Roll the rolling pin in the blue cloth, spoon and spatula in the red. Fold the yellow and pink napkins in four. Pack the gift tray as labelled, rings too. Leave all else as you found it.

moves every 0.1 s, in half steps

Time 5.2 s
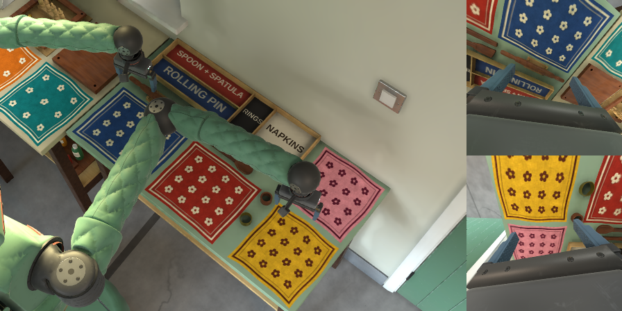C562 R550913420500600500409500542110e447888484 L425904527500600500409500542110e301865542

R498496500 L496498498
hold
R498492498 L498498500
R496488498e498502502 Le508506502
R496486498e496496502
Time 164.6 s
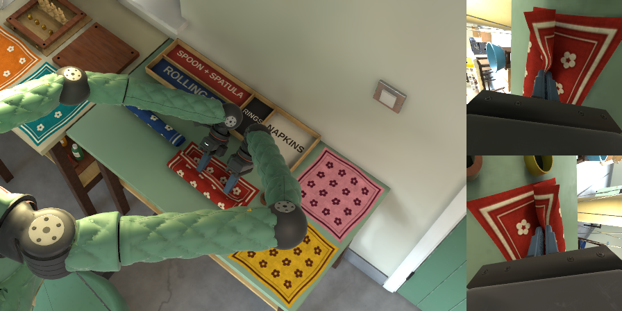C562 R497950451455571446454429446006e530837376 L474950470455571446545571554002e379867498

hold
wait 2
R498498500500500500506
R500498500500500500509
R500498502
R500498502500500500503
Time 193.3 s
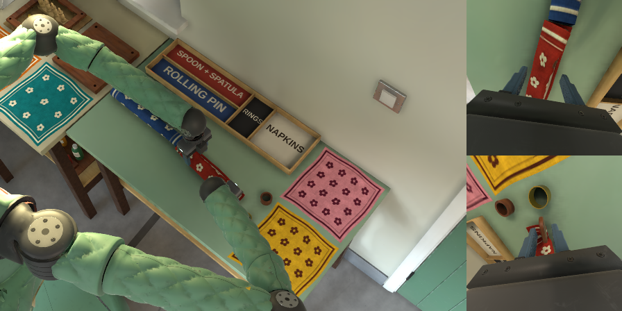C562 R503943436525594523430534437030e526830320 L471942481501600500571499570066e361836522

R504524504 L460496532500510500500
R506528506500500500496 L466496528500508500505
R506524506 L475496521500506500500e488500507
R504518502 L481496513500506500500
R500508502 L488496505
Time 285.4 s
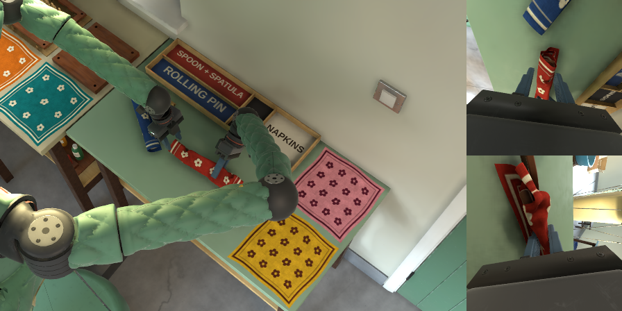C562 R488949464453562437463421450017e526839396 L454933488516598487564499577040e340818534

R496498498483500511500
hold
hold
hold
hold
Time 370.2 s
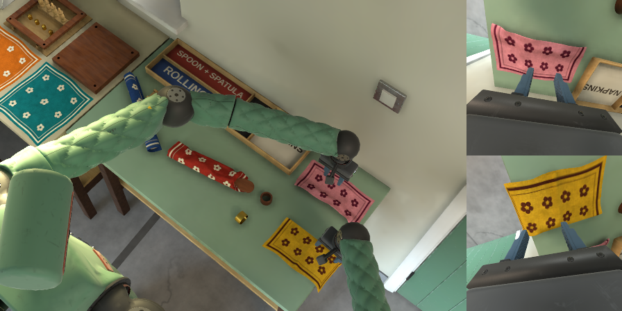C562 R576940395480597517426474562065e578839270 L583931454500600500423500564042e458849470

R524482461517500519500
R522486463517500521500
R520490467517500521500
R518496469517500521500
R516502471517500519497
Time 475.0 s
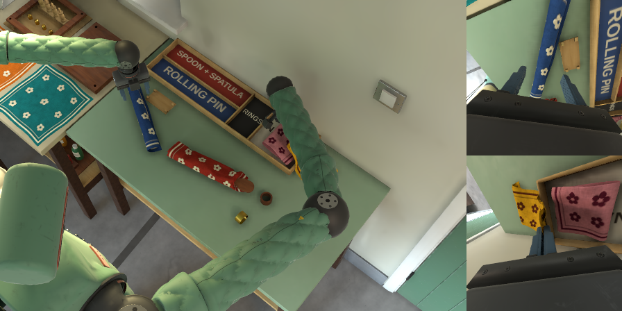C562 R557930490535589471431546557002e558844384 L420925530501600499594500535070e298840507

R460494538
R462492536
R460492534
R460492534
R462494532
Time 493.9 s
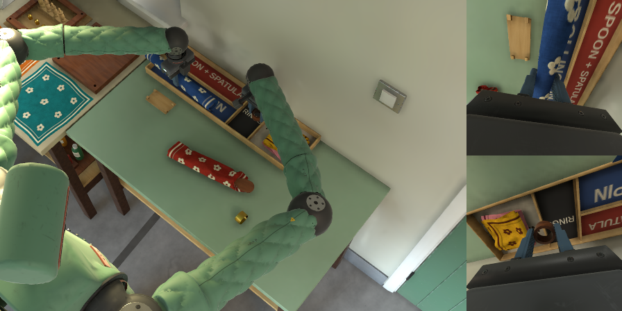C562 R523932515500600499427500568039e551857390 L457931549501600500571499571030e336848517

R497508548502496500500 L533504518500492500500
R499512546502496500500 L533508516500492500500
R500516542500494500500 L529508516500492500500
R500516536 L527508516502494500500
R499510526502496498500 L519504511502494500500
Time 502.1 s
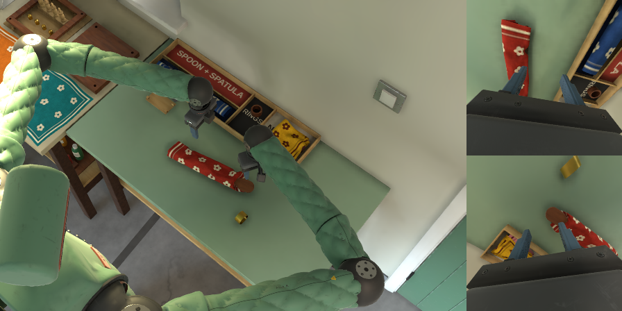C562 R521928454500600500406500466055e577849343 L478929497501600500558499581067e354854517

R491506417500470500500 L514504435500498500500
R490506421498470500500 L513506439
R492508425498470500500 L513506441500498500500e538512496
R492508429500470500500 L511506447
R492506435500472502500 L511504451500498500504
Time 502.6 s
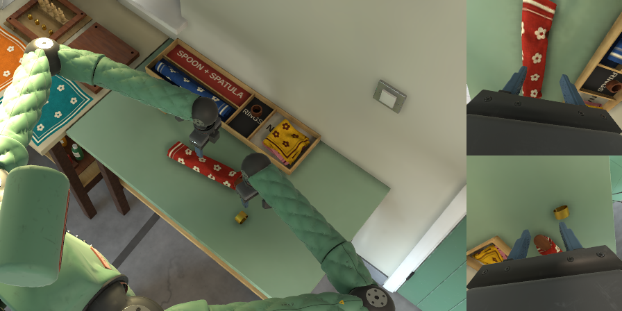C562 R519930433500600500420500440058e580849326 L482931481501600500557499582067e361857516

R491504447500474502500 L508504456500498500500
R492504456498476500500e503494478 L506502466500498500505
R496504468498478500500e503492488 L503502478500498500500
R495500482500482500500 L501500486
R496498492500490500500 L498500492498498500500
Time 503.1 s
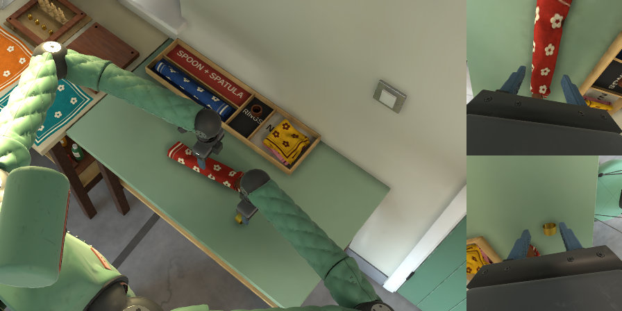C562 R518932423499600500435499424058e582847318 L484932473501600500555499583072e366860515

hold
L496498500500500500500
hold
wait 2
R496498500
R494498502 L496498502
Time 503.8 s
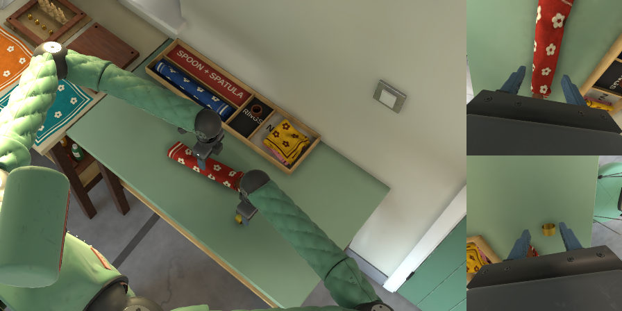C562 R518932423499600500436499423058e582847318 L484933473501600500555500584072e366860515

hold
hold
hold
L498504498500498500505
L500514498500496500510
L502524498500496500500
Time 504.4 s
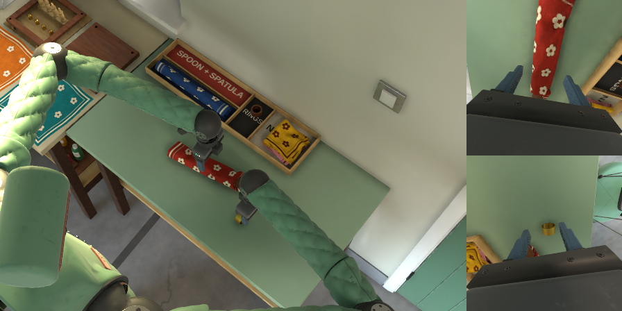C562 R518932423499600500436499423058e582847318 L483934473500600500554500584082e366861515

L502530500500496500504
L500532500500494500500
L500530498
L500530498500498498500
L500530498
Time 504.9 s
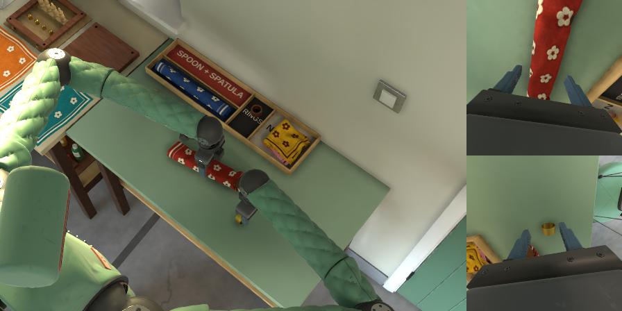C562 R518932423499600500436499423058e582847318 L484944473500600500550500586086e366866513

L498528500
L498528500e512514493
L498528498e512510495
L498524498
L498516500
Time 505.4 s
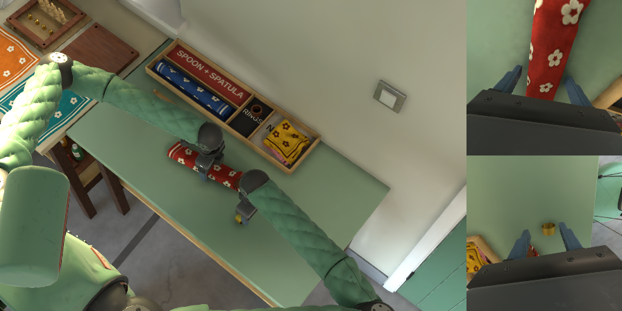C562 R518932423499600500436499423058e582847318 L484952473501600500550500586086e367869512

L498508500
L498502500
hold
hold
L498498498500500500496
hold
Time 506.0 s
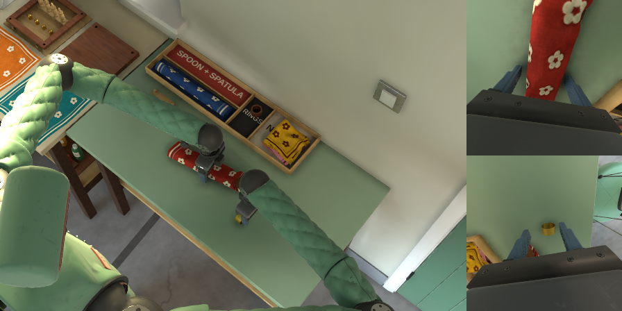C562 R518932423499600500436499423058e582847318 L485953473501600500550500586086e367870512

L498498500
L498496500500500500496
L498496500
L498498500500500500496
L498498500
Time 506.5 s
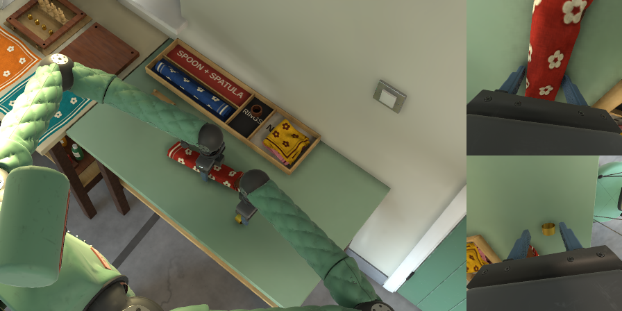C562 R518932423499600500436499423058e582847318 L485953473500600500550500586074e367870512

L498498500500500500496
hold
L498496500500500500496
hold
L498498498500500500496
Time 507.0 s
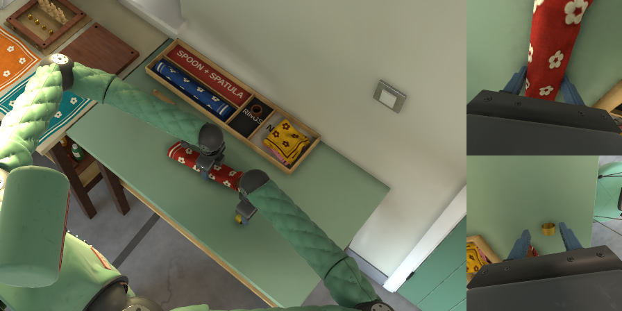C562 R518932423499600500436499423058e582847318 L485953473500600500550500586066e368870512

L498498498
hold
L498496500500500498496
hold
L496498500500500500496
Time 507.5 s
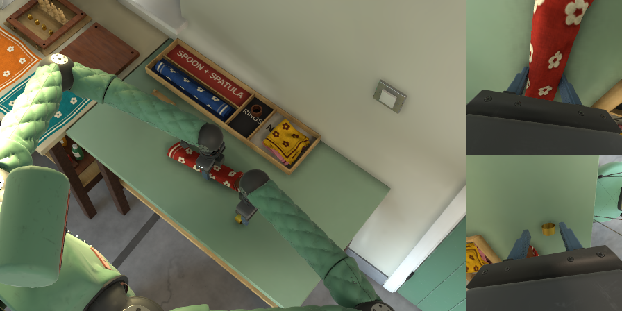C562 R518932423499600500436499423058e582847318 L485953473501600500550500586058e367870512

hold
L498498500500500500496
hold
L498498498500500500496
hold
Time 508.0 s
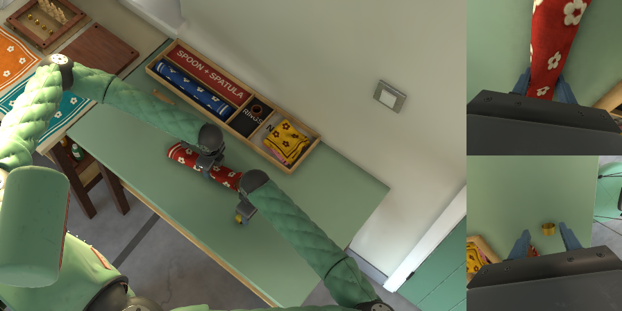C562 R518932423499600500436499423058e582847318 L485953473500600500550500586047e367870512

L498498500500500500496
hold
L498496500500500500496
hold
L498498500502500500496
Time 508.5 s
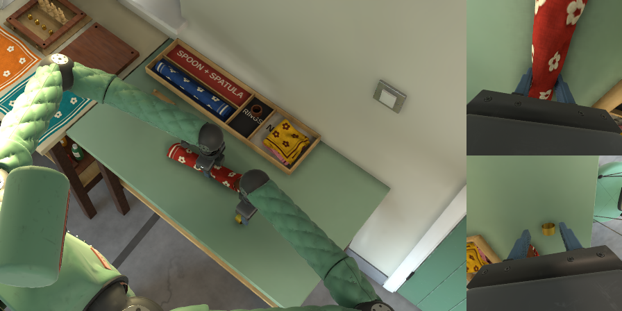C562 R518932423499600500436499423058e582847318 L485953473500600499550500586041e367870512

hold
hold
L498498498498500498496
hold
L496498500500500500496
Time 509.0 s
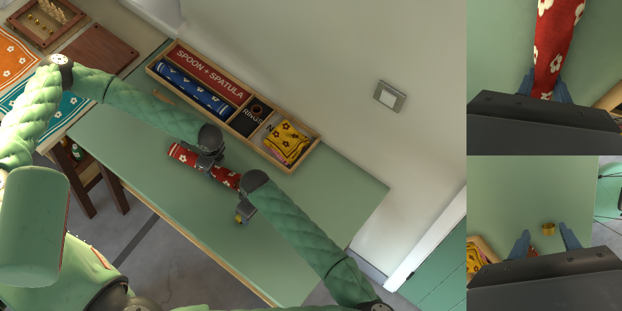C562 R518932423499600500436499423058e582847318 L485953473501600500550500586036e367870512

hold
L498498500500500500496
hold
hold
L498498498500500500496
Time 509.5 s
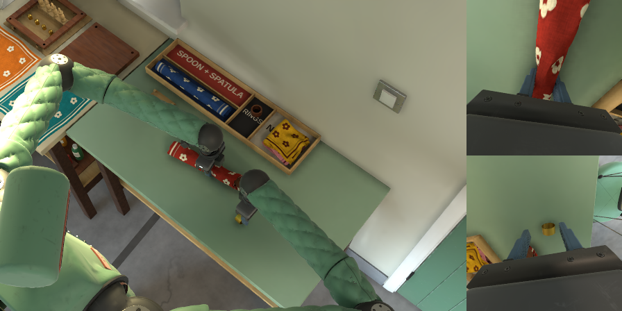C562 R518932423499600500436499423058e582847318 L485953473501600500550500586031e367870512

hold
L498498500500500500496
hold
L498498500500500500496
hold
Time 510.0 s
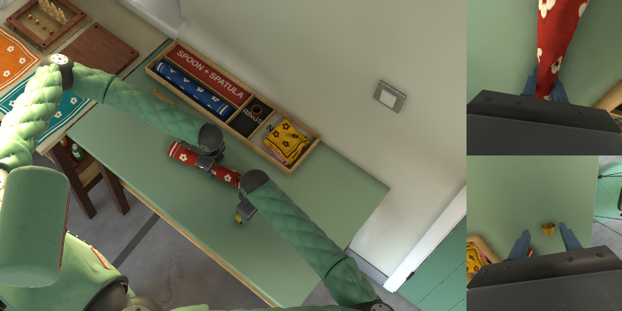C562 R518932423499600500436499423058e582847318 L485953473500600500550500586025e367870512

L498498500500500500496
hold
hold
hold
L498498498502500498496
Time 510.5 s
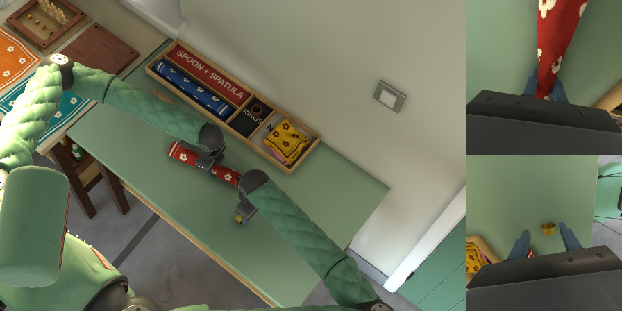C562 R518932423499600500436499423058e582847318 L485953473500600500550500586022e367870512

hold
L498498500500500500500
L498498500
L498498500500500500496
hold
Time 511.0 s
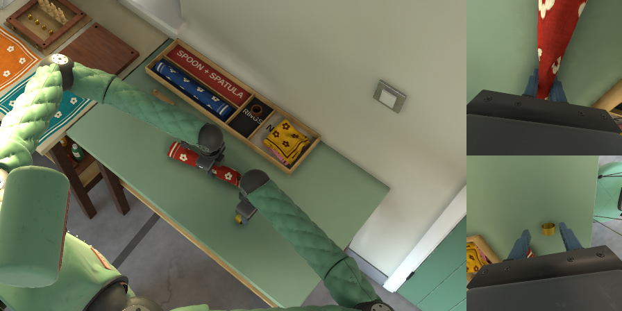C562 R518932423499600500436499423058e582847318 L485953473501600500550500586021e367870512

hold
hold
L498498498500500500496
hold
hold
hold
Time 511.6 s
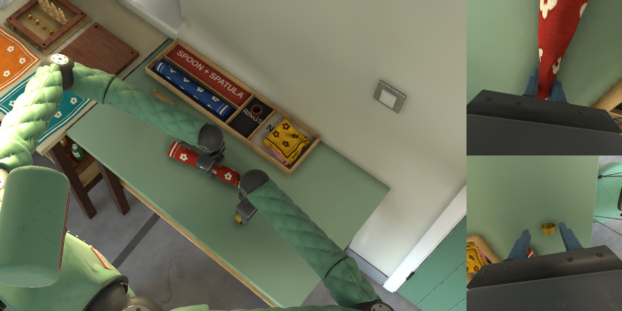C562 R518932423499600500436499423058e582847318 L485953473500600500550500587020e368870512

hold
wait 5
L496492500
L496486502500502500500
L498476504
L498466504500502500506
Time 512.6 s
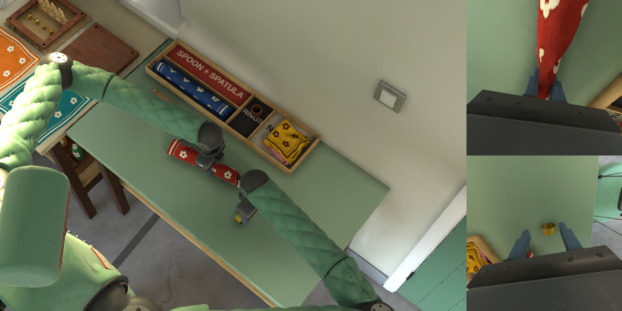C562 R518932423499600500436499423058e582847318 L484950473500600500551500586020e367869512

L498460506
L498458506
L498458504500502500500
L496464504
L496472504
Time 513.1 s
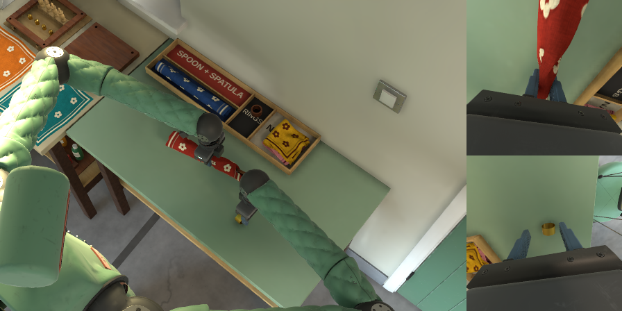C562 R518932423499600500436499423058e582847318 L484940475500600500552500585019e366864514

L498480502
hold
hold
hold
hold
L496492506500502498500
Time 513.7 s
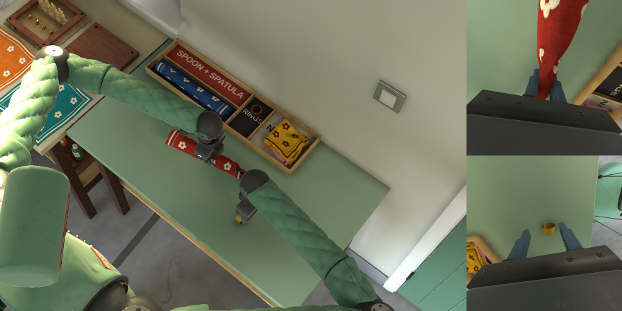C562 R518932423499600500436499423058e582847318 L484938475500600500552500585019e366863514

L493488514502502498500e498488504
L491484526502502498500
L490480536504502498500
L490476543504502498500
L487474551504502498500
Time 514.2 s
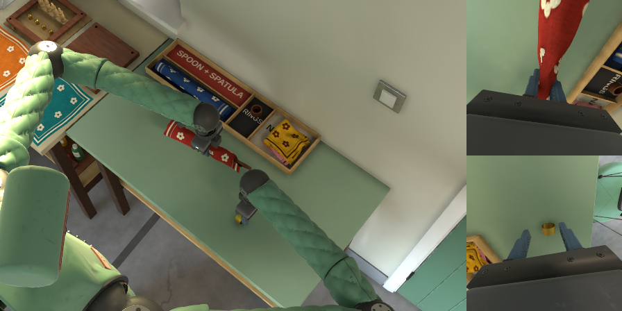C562 R517932423499600500436499423058e582847318 L482935483502600502554497584019e361859516

L485474557502502498500
L487476559504502496500
L487480561504502496500
L489486559504504498500
L490490564504504498500
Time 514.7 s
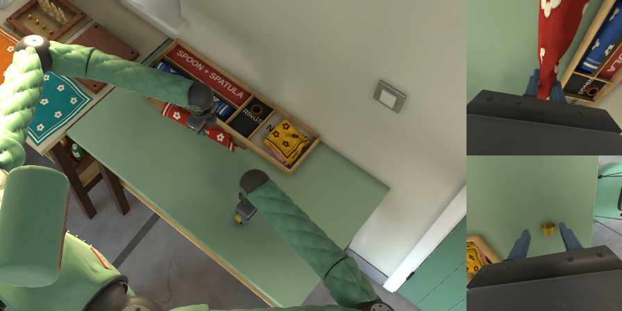C562 R517932423499600500436499423058e582847318 L479930499504600505556493582019e354855517

L490492568506502496500e488492501
L490494574506502494500e484486503
L489494584506504494500
L489494590506504496500
L491494594506504496500
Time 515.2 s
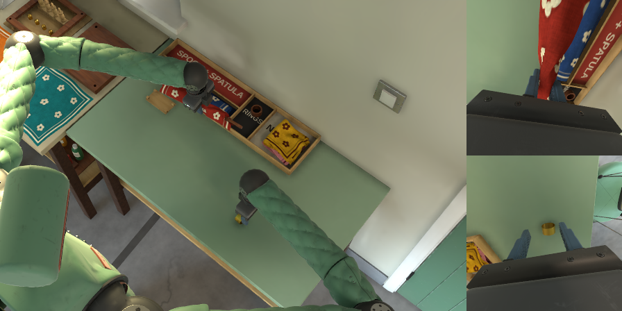C562 R517932423499600500436499423058e582847318 L477929521508599510558487580019e347851518

L493494592506504494500
L495494588508502494500
L495494586508502494500
L498496578506504494500
L500496566506504496500e518500501
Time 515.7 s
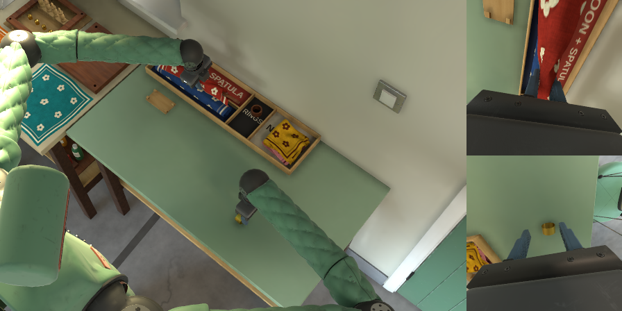C562 R517932423499600500436499423058e582847318 L475929545513598515560480577019e345850518

L503496558506502496500e522500501
L507498548504502496500e528502502
L508504540504502498500e528508500
L508508538504500498500
L508512536504500498500
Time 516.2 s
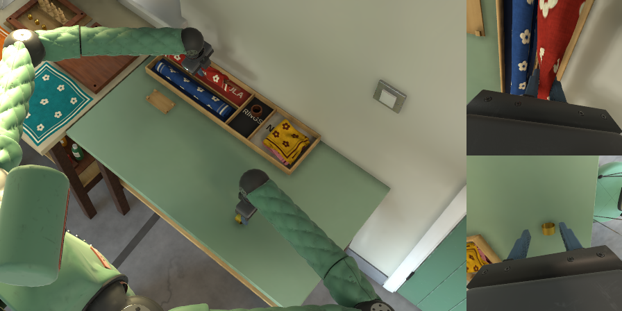C562 R517932423499600500436499423058e582847318 L477930560515597518561476576019e348850518

L508516534
L508518531502502496500
L507516526
L505512522504500498500
L503508514504500498500
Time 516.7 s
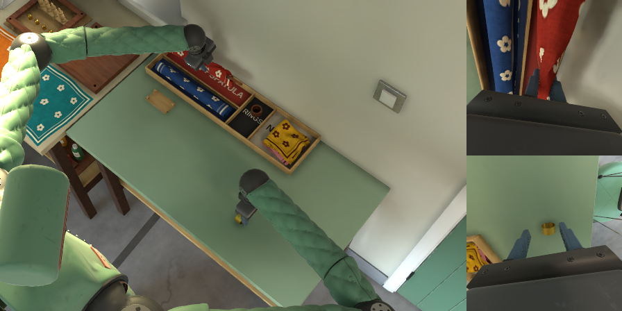C562 R517932423499600500436499423058e582847318 L479936568517596520561473575019e352853518

L504506508
hold
hold
L498496498
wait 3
L500496496
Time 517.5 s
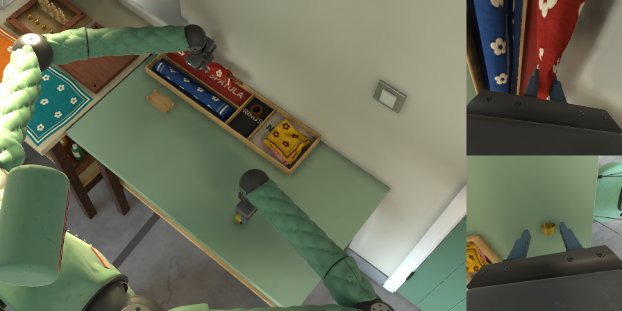C562 R517932423499600500436499423058e582847318 L480937570518596521561472574019e353854517

hold
hold
L500494498
hold
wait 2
L500502498500502500500
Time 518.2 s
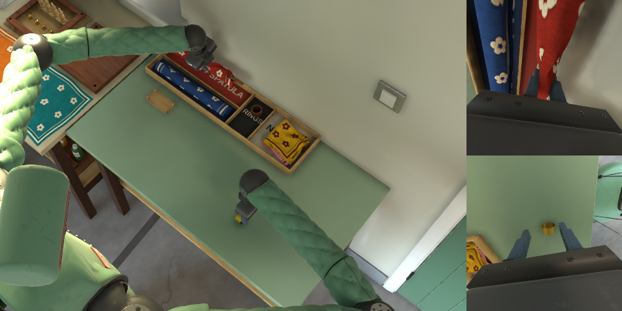C562 R517932423499600500436499423058e582847318 L480937569518596521561472574019e353854517

L500508500
L502516500500504500500
L502522502
L502526502502504500500
L502526502502504498500
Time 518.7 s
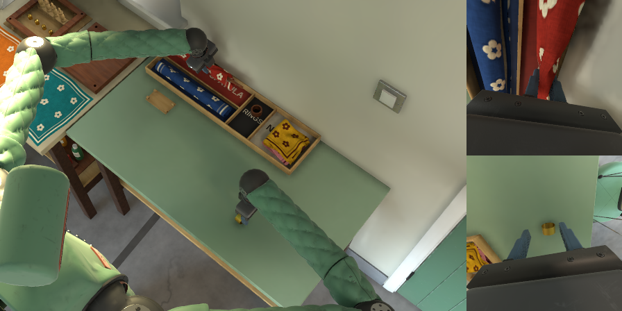C562 R517932423499600500436499423058e582847318 L481943570518596520564473572019e355857517

L502522500500504498500e526516495
L500518500e526514495
L500512498e528512498
L498510496
L498506496
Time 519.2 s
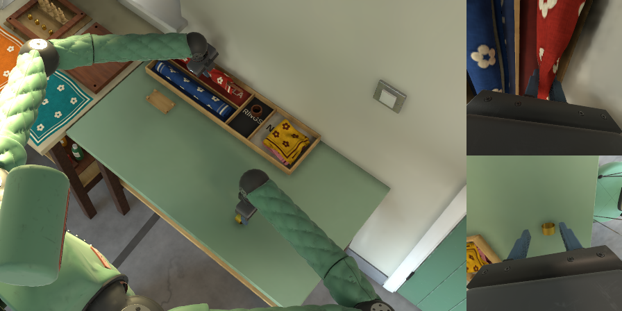C562 R517932423499600500436499423058e582847318 L481949571520596520565472571019e356858516

L496506496
L496504496
L496502496
L498500496
L498500496
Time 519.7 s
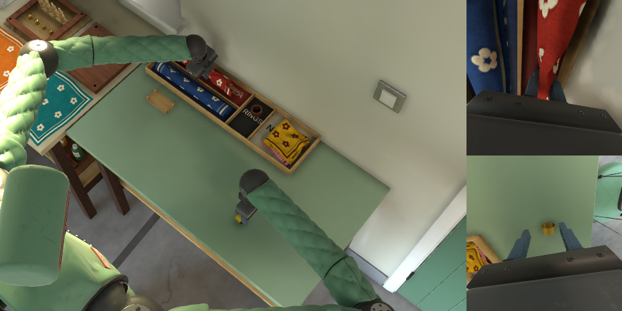C562 R517932423499600500436499423058e582847318 L480951570520596520565472571019e356859516

hold
hold
hold
L500498498500502500510
L500498498500502500506
L498498498500500500500
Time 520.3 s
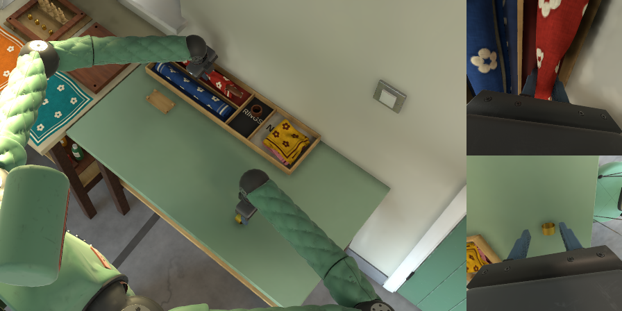C562 R517932423499600500436499423058e582847318 L481951570520596520565472570026e356860516

L498494498
L498494498500500500505
hold
hold
hold
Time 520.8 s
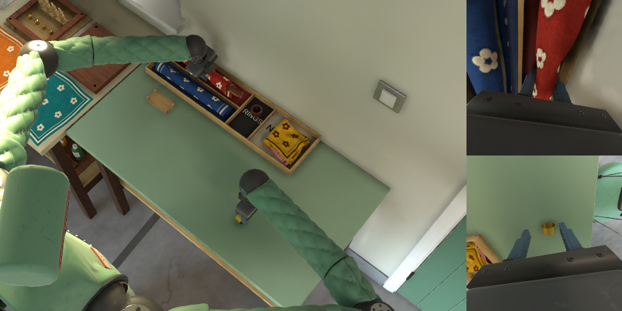C562 R517932423499600500436499423058e582847318 L480951570519596520565472571031e356859516

L500494500502500500505
hold
L500494498500500500506
hold
L500494498
